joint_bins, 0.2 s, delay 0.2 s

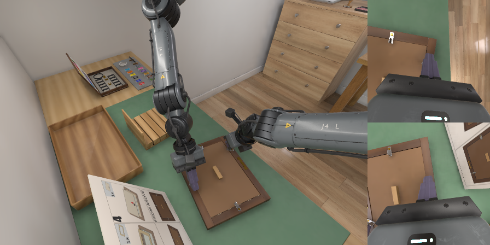R joints 53 12 -105 66 -24 -7 -124, 446 65 41, 13 52 -84, 97 -23 0, 0. L joints 54 27 -121 98 -22 -17 -140, 233 13 40, -11 -46 -88, -97 23 0, 0. Torso joints 667. Base. Camera 626 281 618, -39 -58 -72, -81 59 -2

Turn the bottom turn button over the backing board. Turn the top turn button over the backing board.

128 130 128 130 128 127 128 0 128 129 128 129 128 128 127 0 128 128 128 128
